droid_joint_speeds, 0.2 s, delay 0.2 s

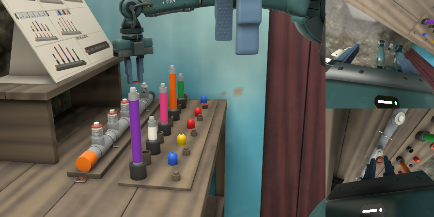R joints 104 58 -112 70 -79 84 -108, 523 -445 132, -1 1 -100, -88 -48 0, 23. L joints 128 54 -98 112 -60 102 -120, 368 224 321, 0 0 -100, 0 -100 0, 110. Torso joints 359. Base. Camera 453 629 365, -1 -96 -29, -100 2 -4

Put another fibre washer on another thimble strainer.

[-0.04, 0.00, 0.00, -0.02, 0.00, -0.03, -0.02, 0.81, 0.00, 0.00, 0.00, 0.00, 0.00, 0.00, 0.00, 0.00, 0.000, 0.000, 0.000, 0.00]
